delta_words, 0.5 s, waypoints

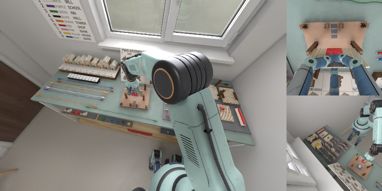R -71 593 421, 1 100 4, -79 -2 62, 0, tips 0 -7 145, 5 2 145, -9 5 146. Base. Camera 1478, 0 84 54, 100 0 0

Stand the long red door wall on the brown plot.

R down 55 tipaway 0 open 20t500519488i476487480m526485479 B500500500
